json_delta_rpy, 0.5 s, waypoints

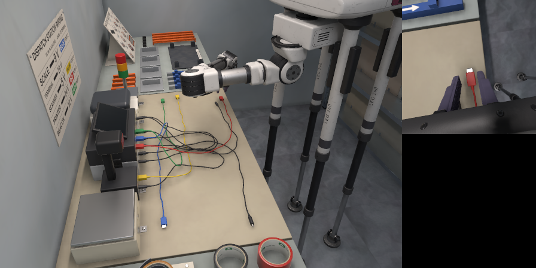R 275 -402 877, -11 -42 -90, -97 24 0, 30. Base. Camera 1072 865 1649, -38 -72 -57, -88 48 -2

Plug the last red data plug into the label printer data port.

{"arm": {"position": {"x": 1.3, "y": 6.5, "z": -42.8}, "rotation": {"roll": -0.5, "pitch": 0.0, "yaw": -2.4}}, "base": {"forward": -0.1, "left": 0.0, "turn_left": 0.0}}
